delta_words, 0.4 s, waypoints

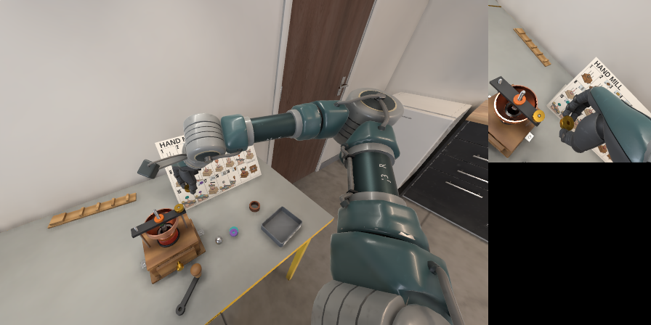R -158 343 327, -1 100 0, -70 -1 71, 18, tips 15 30 124, 23 64 125, 6 63 125, -10 43 56, -22 42 51. Base. Camera 586, 0 61 79, 100 0 0

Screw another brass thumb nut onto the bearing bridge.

R left 79 up 13 near 53 ccw 17 close 15t501513496i499493498m500495498r500500500l500500501 B500500500
